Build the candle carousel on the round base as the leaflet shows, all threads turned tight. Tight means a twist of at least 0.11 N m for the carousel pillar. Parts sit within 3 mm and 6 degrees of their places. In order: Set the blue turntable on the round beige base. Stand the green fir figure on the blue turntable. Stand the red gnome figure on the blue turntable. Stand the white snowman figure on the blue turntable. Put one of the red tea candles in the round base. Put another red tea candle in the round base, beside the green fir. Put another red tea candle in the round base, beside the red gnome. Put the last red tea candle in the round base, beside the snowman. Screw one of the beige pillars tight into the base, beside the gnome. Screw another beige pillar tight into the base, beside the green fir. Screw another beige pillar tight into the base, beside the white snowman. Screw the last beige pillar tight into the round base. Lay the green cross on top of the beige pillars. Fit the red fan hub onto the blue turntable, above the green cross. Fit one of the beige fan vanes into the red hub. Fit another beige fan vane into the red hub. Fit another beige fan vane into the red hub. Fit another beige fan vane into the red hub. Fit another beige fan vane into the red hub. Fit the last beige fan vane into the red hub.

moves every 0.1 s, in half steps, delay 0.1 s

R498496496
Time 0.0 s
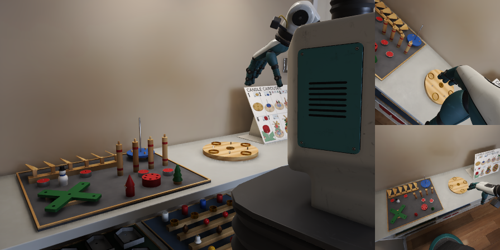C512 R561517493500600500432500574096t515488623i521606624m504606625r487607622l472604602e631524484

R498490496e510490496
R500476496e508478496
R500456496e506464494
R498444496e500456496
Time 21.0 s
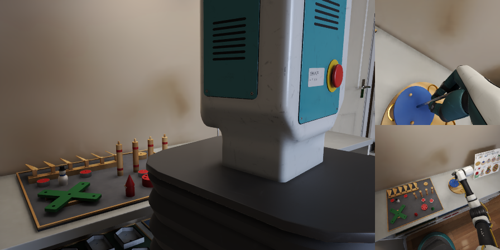C512 R535563564502600501459500591000t515534624i517550625m506544565r490543558l478541553e573537470

R571506513
R540506506500498500500
Rt502510497i501495498l501500499
R502496496500500500500
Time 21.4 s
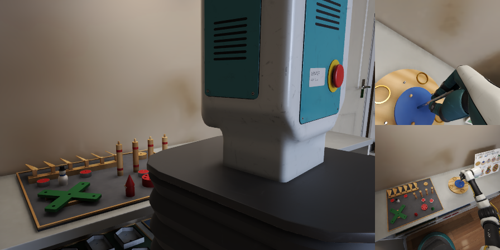C512 R548565566501600501458500591000t515534624i517550625m506544565r490543558l478541553e585531470

hold
hold
hold
R496498500500494500500
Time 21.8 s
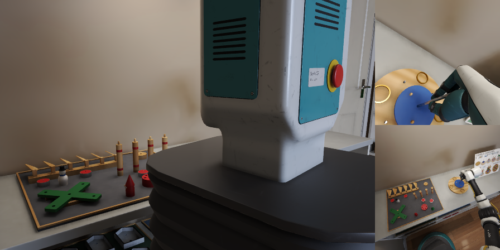C512 R548565566501600501458500591000t516534625i517549625m506544565r490542557l478541552e586531470

R492498502500488500500
R492500504500486500500
R494498502500486500500
R496498500
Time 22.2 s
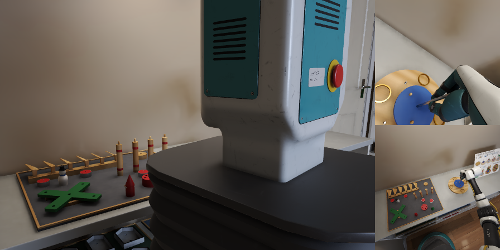C512 R547565567501600501452500588000t516534625i517549625m506544565r490542557l479541552e584531471

hold
hold
hold
R500496496
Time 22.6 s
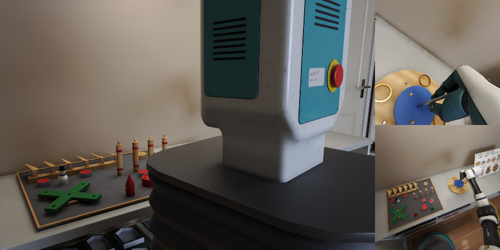C512 R547566568501600501449500586000t516534625i517549625m506544565r490542557l479541552e583530471

hold
R502498496
R500500496
R500500496
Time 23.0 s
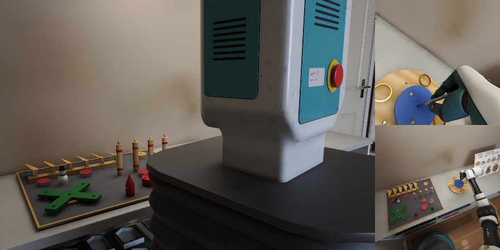C512 R547566568501600501449500586000t516534625i517549625m506544565r490542557l478541552e583530471

R500500496
R500500498
R500502498
hold
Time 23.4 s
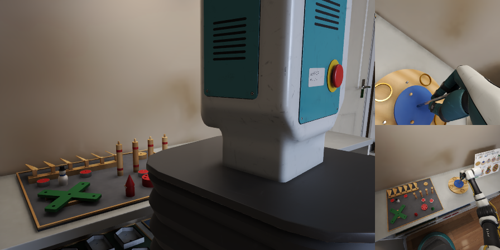C512 R547567568501600501449500586000t516534625i517549625m506544565r490542557l478541552e583531471

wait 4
R500494496
hold
hold
hold
R500500496
R500504496
R500508496
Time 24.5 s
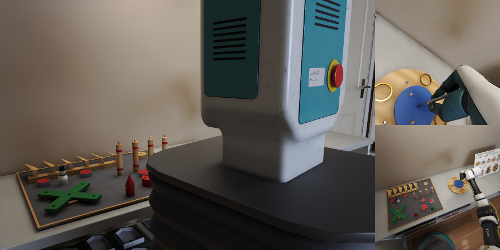C512 R547567568501600501449500586000t516534625i517550625m506544565r490542557l478541552e583531471

R500508498t501508498i500497499
R500504498t500503500i500499500
R500498496t500499500i500501500
Rt500497500i500503501
